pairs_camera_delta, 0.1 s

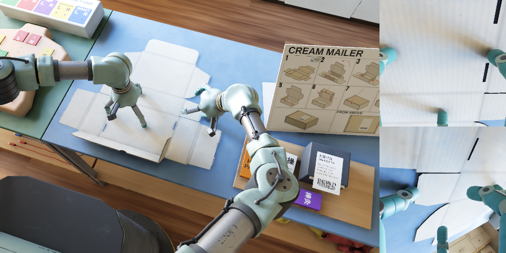R 21 -68 993, -50 2 87, -67 -65 -37, 73, tips 0 -44 146, 39 22 146, -39 23 146. L -203 -60 1014, 0 39 92, -98 17 -8, 131, tips 0 74 146, 67 -36 146, -62 -36 147. Base. Camera 921, 1 -40 -92

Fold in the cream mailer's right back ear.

R: position x=-12 y=-3 z=+3 rotation rx=+0.1 ry=-0.5 rz=+0.2 grip=+1 thumb thumb_x=+0 thumb_y=-1 thumb_z=+0 index index_x=+0 index_y=+0 index_z=+0 middle middle_x=+0 middle_y=+0 middle_z=+0 | L: position x=-4 y=+11 z=+14 rotation rx=-0.6 ry=-0.1 rz=+0.0 grip=-1 thumb thumb_x=+0 thumb_y=+0 thumb_z=+1 index index_x=-1 index_y=+2 index_z=+1 middle middle_x=+1 middle_y=+0 middle_z=+0
